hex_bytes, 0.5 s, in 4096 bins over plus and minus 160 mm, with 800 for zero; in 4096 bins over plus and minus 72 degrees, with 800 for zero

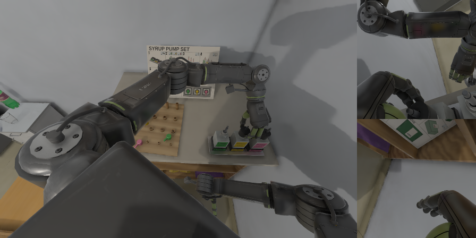R 193 730 52, 23 75 -62, 59 40 70, 96, tips 15 -12 123, 21 106 124, 4 106 125, -13 107 122, -28 104 102. L 281 470 287, 0 100 -2, -23 2 97, 31, tips 15 -22 124, 24 -69 125, 6 -67 125, -10 -43 56, -22 -42 51. Base. Head 37 53. Camera 1416, 0 80 60, 100 0 0

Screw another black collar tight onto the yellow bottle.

7F87FF8078008008000008008008008008008008008008008008008008008008007F47F480D7FD7F6BF9D3D800800800800800800800800800800800800800800800800800800800800
